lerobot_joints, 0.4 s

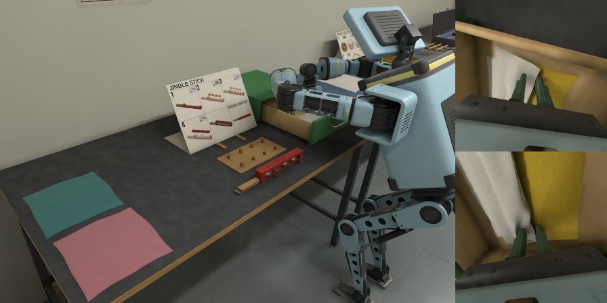R joints 120 15 -92 72 104 -97 -32, 530 -64 42, -31 1 -95, 95 0 -31, 20. L joints 121 24 -92 79 104 -97 -35, 530 126 47, -31 0 -95, 95 0 -31, 20. Torso joints 337. Base. Camera -349 1409 749, 62 -60 -51, -69 -73 3
{"right_j1.pos": 119.6, "right_j2.pos": 14.8, "right_j3.pos": -91.6, "right_j4.pos": 72.1, "right_j5.pos": 104.3, "right_j6.pos": -96.6, "right_j7.pos": -31.8, "right_grip.pos": 19, "left_j1.pos": 120.7, "left_j2.pos": 23.9, "left_j3.pos": -92.4, "left_j4.pos": 78.6, "left_j5.pos": 104.1, "left_j6.pos": -97.2, "left_j7.pos": -34.8, "left_grip.pos": 18, "t1.pos": 337.4, "forward.pos": 0.0, "left.pos": 0.0, "turn_left.pos": 0.0}

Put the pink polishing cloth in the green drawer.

{"right_j1.pos": 124.0, "right_j2.pos": 15.9, "right_j3.pos": -91.0, "right_j4.pos": 75.0, "right_j5.pos": 104.5, "right_j6.pos": -96.5, "right_j7.pos": -30.0, "right_grip.pos": 19, "left_j1.pos": 125.1, "left_j2.pos": 24.7, "left_j3.pos": -91.8, "left_j4.pos": 80.5, "left_j5.pos": 104.4, "left_j6.pos": -97.5, "left_j7.pos": -33.2, "left_grip.pos": 18, "t1.pos": 337.0, "forward.pos": 0.0, "left.pos": 0.1, "turn_left.pos": 0.0}
